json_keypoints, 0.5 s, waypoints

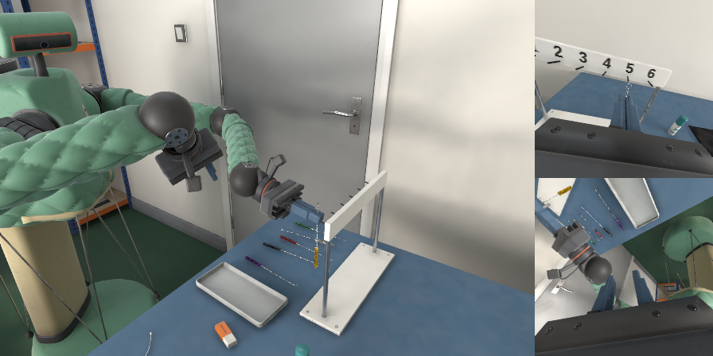R 623 -491 307, 12 59 -80, -85 -36 -39, 30. L 865 -481 204, 78 -60 -18, -61 -79 0, 0. Camera 757 -1182 636, 0 90 -43, 100 -1 -2
{"right": {"points": [609.1, -561.8, 403.2, 644.4, -482.1, 317.0, 601.6, -500.3, 297.4]}, "left": {"points": [771.1, -409.0, 224.9, 858.4, -489.2, 203.5, 870.9, -473.0, 203.5]}}

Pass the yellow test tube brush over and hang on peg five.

{"right": {"points": [608.7, -561.4, 403.6, 644.1, -481.8, 317.3, 601.3, -500.0, 297.7]}, "left": {"points": [781.4, -418.5, 221.5, 868.8, -498.6, 200.0, 881.0, -482.8, 200.0]}}
